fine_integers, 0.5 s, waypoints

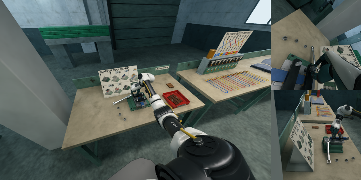R 590 -379 991, 21 -12 -97, 51 86 0, 7, tips 15 31 125, 15 63 126, 7 43 74, -10 40 66, -22 39 60. Base. Camera 64 -51 1568, 64 -41 -65, -53 -85 0
59036,-37903,99073,7648,28062,-858,720,1475,3100,12457,1509,6295,12596,665,4344,7400,-999,4037,6613,-2151,3890,5964,0,0,0

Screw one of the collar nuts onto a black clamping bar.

59000,-37913,98985,11773,27089,-1195,0,1671,4702,11969,1819,4606,12009,669,4364,6882,-997,4044,6097,-2034,3914,5619,0,14,-1
